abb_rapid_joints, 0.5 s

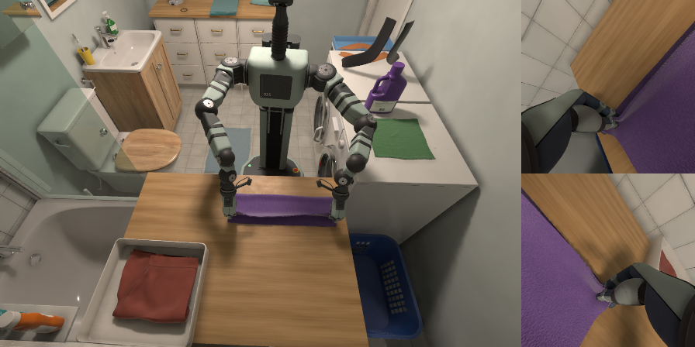R joints 93 14 66 56 50 3 -50, 650 -120 858, -15 -2 -99, 98 11 -15, 0, tips 13 36 105, 18 45 106, 3 43 106, -11 38 102. L joints 71 43 112 69 65 28 -72, 611 302 862, -14 -1 -99, -99 -10 14, 0, tips 10 -37 105, 19 -43 106, 3 -45 106, -11 -39 102. Torso joints 740. Base. Camera 1110 62 1821, -58 -8 -81, -13 99 0
T_ROB_R: MoveAbsJ [92.7,13.8,65.6,55.9,49.6,3.1,-49.8], vmax, fine, tool0;
T_ROB_R: g_MoveTo 0.0;
T_ROB_R: Set_thumb [13.0,35.9,105.4];
T_ROB_R: Set_index [18.1,44.8,106.2];
T_ROB_R: Set_middle [3.1,43.1,106.2];
T_ROB_R: Set_ring [-10.8,38.5,102.4];
T_ROB_L: MoveAbsJ [71.1,43.3,112.3,69.3,64.8,28.3,-71.7], vmax, fine, tool0;
T_ROB_L: g_MoveTo 0.0;
T_ROB_L: Set_thumb [10.4,-36.7,104.9];
T_ROB_L: Set_index [19.1,-43.4,105.9];
T_ROB_L: Set_middle [3.1,-44.9,106.5];
T_ROB_L: Set_ring [-10.9,-38.6,101.8];
Set_torso [740.5];
Set_base [0.0,0.0,0.0];

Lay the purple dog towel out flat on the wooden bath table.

T_ROB_R: MoveAbsJ [90.8,10.4,64.3,48.5,48.8,-0.6,-51.9], vmax, fine, tool0;
T_ROB_R: Set_thumb [19.5,81.4,73.2];
T_ROB_R: Set_index [14.8,15.9,89.0];
T_ROB_R: Set_middle [4.6,28.1,97.2];
T_ROB_R: Set_ring [-10.8,38.4,102.3];
T_ROB_L: MoveAbsJ [71.4,41.0,111.2,63.6,63.2,26.3,-74.6], vmax, fine, tool0;
T_ROB_L: Set_thumb [20.2,-80.7,74.1];
T_ROB_L: Set_index [14.2,-14.2,88.1];
T_ROB_L: Set_middle [4.9,-28.5,96.3];
T_ROB_L: Set_ring [-10.8,-38.7,102.1];
Set_base [0.1,0.0,0.0];
